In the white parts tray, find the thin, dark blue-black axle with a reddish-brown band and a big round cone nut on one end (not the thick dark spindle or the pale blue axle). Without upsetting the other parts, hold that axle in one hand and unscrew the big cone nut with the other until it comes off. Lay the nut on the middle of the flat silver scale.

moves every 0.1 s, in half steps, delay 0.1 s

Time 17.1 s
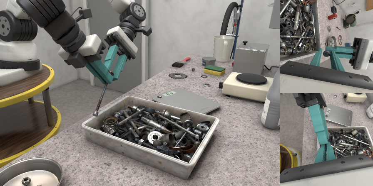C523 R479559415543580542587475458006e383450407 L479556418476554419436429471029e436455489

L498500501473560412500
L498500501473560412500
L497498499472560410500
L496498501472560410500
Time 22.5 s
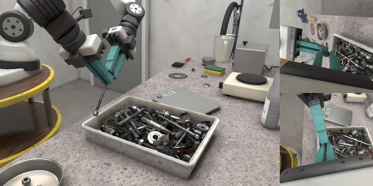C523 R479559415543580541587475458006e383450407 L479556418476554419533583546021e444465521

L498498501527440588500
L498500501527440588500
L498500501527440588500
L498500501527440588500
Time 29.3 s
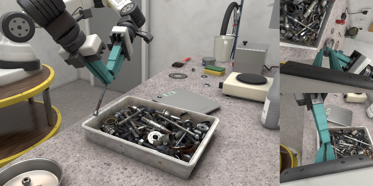C523 R479559415543580541587475458006e383450407 L480556418476554419484416448021e454500549

L496498500527442588500e493448473
L496498500527440588500e490436465
L497498499529440588500
L498498501529442588500
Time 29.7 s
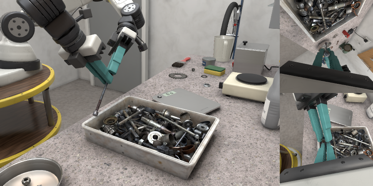C523 R479560415543580542587475458006e383450407 L479556418476554419563445445021e452488543

L498498501527442588500
L497498499528440590500
L496498500530440589500
L496498500529442588500
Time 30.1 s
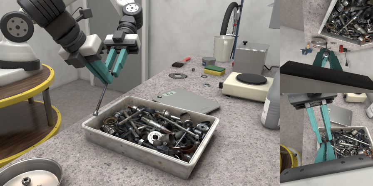C523 R479560415543580541587475458006e383450407 L480556418476554419596502474021e450480538

L497498499527442588500
L498498501527442588500
L498498501527440588500
L497498499527440588500
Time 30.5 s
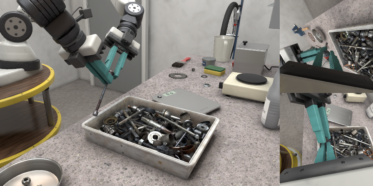C523 R479559415543580541587475458006e383450407 L480556418476554419567569527021e446469527

L497498499527440588500
L497498499527440588500
L498498501527440588500
L498500501527440588500
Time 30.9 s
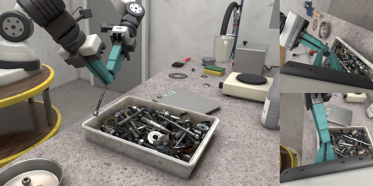C523 R479559415543580541587475458006e383450407 L479556418477554419493582557021e444463519

L498500501527440588500
L498498501527440588500
L498498501527440588500
L497498499528440590500
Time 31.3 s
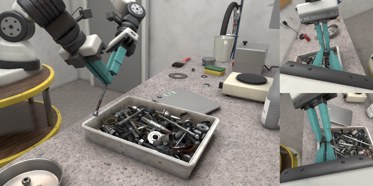C523 R479560415543580541587475458006e383450407 L480556419476554419430548553021e442461513

L497500499528440590500
L498498501527440588500
L496498501527440588500
L496498501528440590500
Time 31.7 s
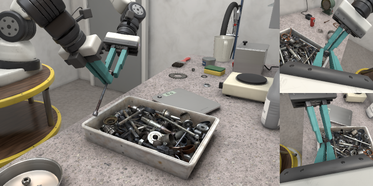C523 R479560415543580541587475458006e383450407 L480556418477554419403481515021e441458508

L498500501528442590500
L497498499527442588500
L498498501527440588500
L496498501528440590500
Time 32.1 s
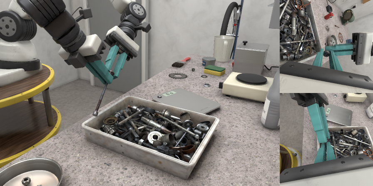C523 R479560415543580541587475458006e383450407 L480556418476554419448423463021e439457501

L498498501528440590500
L497498499525444583510
L497498499517464552508
hold
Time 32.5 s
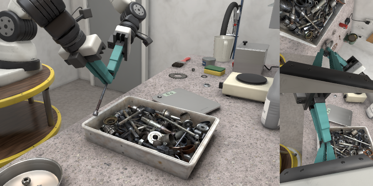C523 R479560415543580541587475458006e383450407 L480556418476554419521422442021e438456498

hold
hold
hold
hold
hold
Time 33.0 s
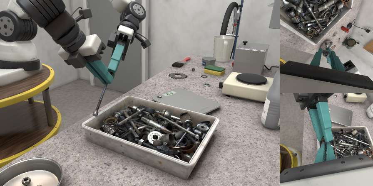C523 R479560415543580541587475458006e383450407 L480556418476554419524423441029e438456498

L498500501489526463500e510508513
L498500501476550425500
L499498503473560412500
L496498501473560412500
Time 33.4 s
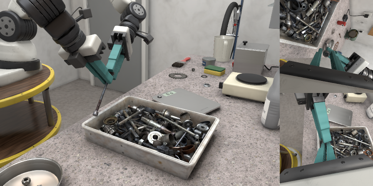C523 R479559415543580541587475458006e383450407 L480556419476554419482416449029e439457500

L496498500472560410500
L497500499472560410500
L498498501472560410500
L498498501473560412500
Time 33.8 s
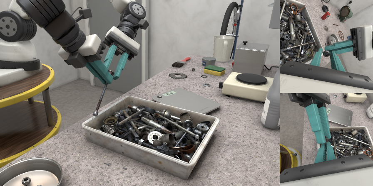C523 R479559415543580542587475458006e383450407 L480556419476554419412453494029e440458506

L496498501473560412500
L497498499472560410500
L497498499472560410500
L497498499473560412500
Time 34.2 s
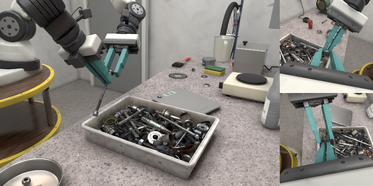C523 R479559415543580542587475458006e383450407 L480556418477554419410520539029e441459510

L498498501473560412500e514518529
L498500501472560410500e515520533
L496500501472560410500e515520531
L496498500472560410500e512520530
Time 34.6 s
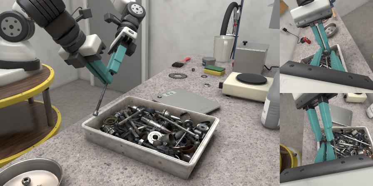C523 R479559415543580542587475458006e383450407 L480556419476554419468574559029e443463517

L497498499473560412500e515522531
L498498501475560411500e515526531
L498498501474560409500
L496498500472560410500
